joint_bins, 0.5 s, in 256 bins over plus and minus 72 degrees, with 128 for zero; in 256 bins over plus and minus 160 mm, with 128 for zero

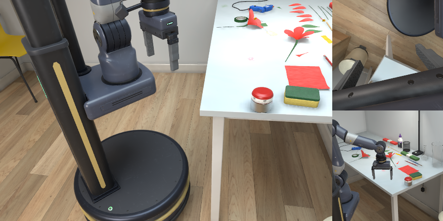R joints 88 6 102 0 72 -88, 69 -318 939, 0 0 -100, 0 100 0, 110. Torso joints 376. Camera -247 -873 1236, 39 70 -60, 83 -55 -9

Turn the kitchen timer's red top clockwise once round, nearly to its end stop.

120 134 124 128 126 116 255 128
